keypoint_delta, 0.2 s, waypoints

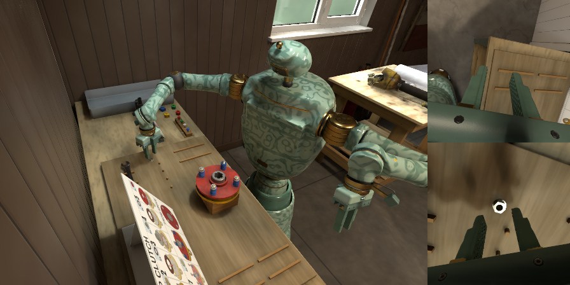R -256 769 897, 0 100 0, 54 0 84, 36. L 405 612 427, -10 94 -33, -88 -24 -42, 32. Base. Camera 832, 3 61 79, 100 -5 0

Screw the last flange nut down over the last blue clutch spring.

R498515503 L500500500 B500500500
